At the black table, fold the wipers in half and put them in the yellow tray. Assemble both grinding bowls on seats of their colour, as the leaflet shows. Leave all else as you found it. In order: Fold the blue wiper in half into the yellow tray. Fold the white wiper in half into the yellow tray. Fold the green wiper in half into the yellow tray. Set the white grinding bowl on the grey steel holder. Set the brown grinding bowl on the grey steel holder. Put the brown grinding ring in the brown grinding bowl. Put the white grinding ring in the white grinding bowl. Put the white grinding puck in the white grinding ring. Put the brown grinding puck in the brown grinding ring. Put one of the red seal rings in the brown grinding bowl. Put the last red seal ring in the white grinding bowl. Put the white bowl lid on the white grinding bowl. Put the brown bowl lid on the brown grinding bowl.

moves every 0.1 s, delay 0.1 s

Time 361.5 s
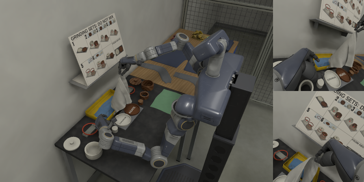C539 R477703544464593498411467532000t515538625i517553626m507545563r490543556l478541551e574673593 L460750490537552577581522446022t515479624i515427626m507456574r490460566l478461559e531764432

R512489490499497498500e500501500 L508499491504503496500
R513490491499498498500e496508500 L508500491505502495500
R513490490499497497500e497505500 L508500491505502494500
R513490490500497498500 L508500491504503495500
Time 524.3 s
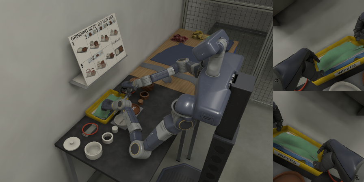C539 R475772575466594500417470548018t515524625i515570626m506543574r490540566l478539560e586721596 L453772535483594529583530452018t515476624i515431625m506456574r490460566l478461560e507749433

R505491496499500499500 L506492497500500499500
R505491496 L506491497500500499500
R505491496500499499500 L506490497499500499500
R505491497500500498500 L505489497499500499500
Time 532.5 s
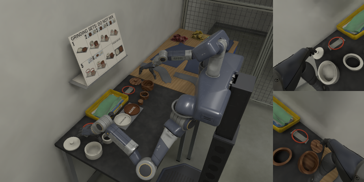C539 R523764623500600499413500549096t515478618i521616618m504616620r488617615l472613596e624700603 L437764464499600501587501450096t515523617i521383618m504382619r487382615l472385594e513742402

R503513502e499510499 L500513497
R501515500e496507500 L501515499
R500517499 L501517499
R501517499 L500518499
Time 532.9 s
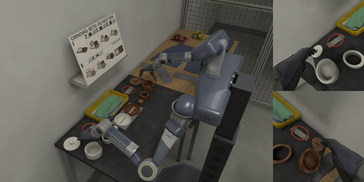C539 R524771624501600500413501549096t515478618i521616618m504616620r488617615l472613596e624703603 L436771463499600501586501450096t515523617i521383618m504382619r487382615l472385594e516744402

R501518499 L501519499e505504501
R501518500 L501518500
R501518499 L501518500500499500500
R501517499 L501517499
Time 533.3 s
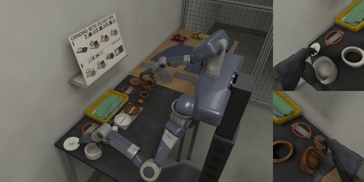C539 R524779624501600500413501549096t515478618i521616618m504616620r488617615l472613596e623708602 L436779463500600501587501450096t515523617i521383618m504382619r487382615l472385594e518747403

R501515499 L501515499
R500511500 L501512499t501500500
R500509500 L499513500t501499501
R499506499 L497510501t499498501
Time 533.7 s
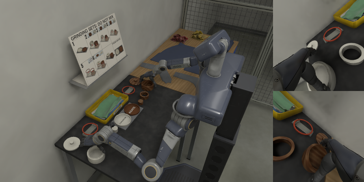C539 R524785624500600500413500549096t515478618i521616618m504616620r488617615l472613596e622712601 L437784462501600500587499451096t518525616i521383618m504382619r487382615l472385594e520749404

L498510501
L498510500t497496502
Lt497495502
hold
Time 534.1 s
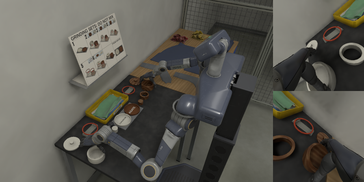C539 R524786624500600500413500549096t515478618i521616618m504616620r488617615l472613596e622713601 L437784463502600499587497450096t519527615i521383618m504382619r487382615l472385594e519748404

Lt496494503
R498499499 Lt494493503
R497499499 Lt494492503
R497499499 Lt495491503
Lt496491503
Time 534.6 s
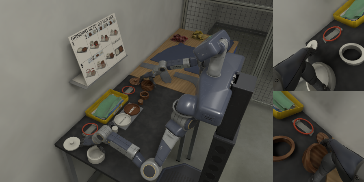C539 R524786624500600500413500549096t515478618i521616618m504616620r488617615l472613596e622713601 L437784463503600499587497451096t517526615i521383618m504382619r487382615l472385594e519748404

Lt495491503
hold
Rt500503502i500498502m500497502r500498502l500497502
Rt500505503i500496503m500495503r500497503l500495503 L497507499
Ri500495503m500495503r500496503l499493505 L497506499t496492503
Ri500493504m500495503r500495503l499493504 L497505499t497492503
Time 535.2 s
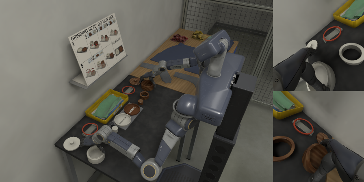C539 R524786624500600500413500549096t515480619i521614620m504614621r488615617l473608600e621713601 L437784463503600498587497451096t517525615i521383618m504382619r487382615l472385594e519748404

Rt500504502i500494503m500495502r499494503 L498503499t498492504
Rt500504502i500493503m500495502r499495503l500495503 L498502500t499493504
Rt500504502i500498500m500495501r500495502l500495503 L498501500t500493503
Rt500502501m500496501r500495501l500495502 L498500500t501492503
